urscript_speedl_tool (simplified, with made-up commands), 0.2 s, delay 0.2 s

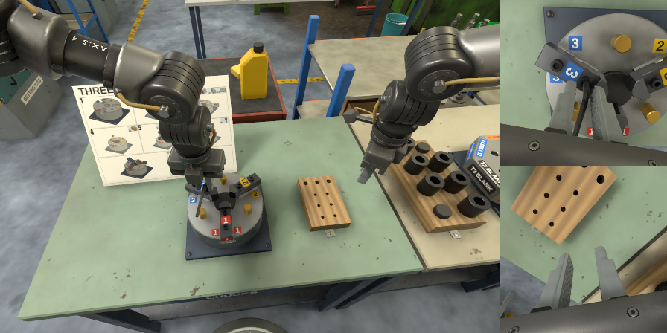R 278 476 355, 0 100 0, 50 0 87, 26. L -112 500 338, 0 100 6, 100 1 -9, 18. Base. Camera 647, 0 78 62, 100 0 0

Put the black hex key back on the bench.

right: speedl(in_tool([0.000, 0.000, 0.000, 0.00, 0.00, 0.00]), a=5)
right: rq_move(195)
left: speedl(in_tool([0.000, 0.000, 0.000, 0.00, 0.00, 0.00]), a=5)
left: rq_move(213)
set_base([0.000, 0.000, 0.00])
